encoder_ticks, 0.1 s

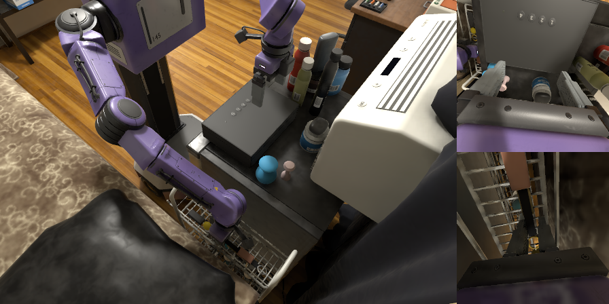R joints 82 26 52 47 87 68 1, 615 -327 636, 1 -14 -99, 3 -99 14, 21. L joints 137 -8 41 68 3 -88 69, 530 -29 999, 0 0 -100, 0 100 0, 94. Torso joints 664. Camera 792 -515 1525, -35 42 -84, 77 64 0
2978,2341,2644,2587,3039,2817,2060,21,3608,1956,2513,2823,2088,1042,2829,94,664

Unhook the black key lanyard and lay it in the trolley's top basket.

2983,2343,2642,2593,3038,2821,2061,21,3614,1961,2513,2835,2085,1048,2828,94,664
